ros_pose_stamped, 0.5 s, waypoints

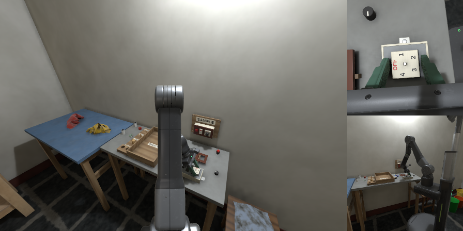R 431 -167 54, -25 -47 -84, -88 48 0, 53. Base. Camera -77 -4 720, 88 -4 -47, -4 -100 0
pose: {position: {x: 0.4310, y: -0.1667, z: 0.0544}, orientation: {x: 0.491, y: -0.825, z: 0.144, w: 0.238}}
gripper: {position: 0.0529}
base: {forward: 0.0000, left: 0.0000, turn_left: 0.000}

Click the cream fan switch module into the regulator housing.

pose: {position: {x: 0.4397, y: -0.1546, z: 0.0894}, orientation: {x: 0.403, y: -0.881, z: 0.133, w: 0.210}}
gripper: {position: 0.0399}
base: {forward: 0.0001, left: 0.0001, turn_left: 0.000}
